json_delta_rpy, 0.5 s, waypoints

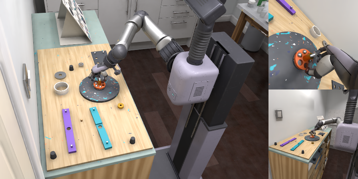R 419 -214 38, 0 0 -100, 95 -30 0, 9, tips 15 23 91, 15 54 92, 5 36 55, -8 35 49. Base. Camera 615 756 898, -28 -69 -67, -95 30 9

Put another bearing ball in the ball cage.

{"arm": {"position": {"x": -2.9, "y": -21.0, "z": 17.5}, "rotation": {"roll": -0.4, "pitch": 0.1, "yaw": -3.0}, "grip": 0.15, "thumb": {"thumb_x": 0.0, "thumb_y": -2.0, "thumb_z": 0.0}, "index": {"index_x": -1.0, "index_y": 3.5, "index_z": 0.0}, "middle": {"middle_x": 0.0, "middle_y": -0.2, "middle_z": 6.4}, "ring": {"ring_x": 0.0, "ring_y": -1.0, "ring_z": 5.7}}}
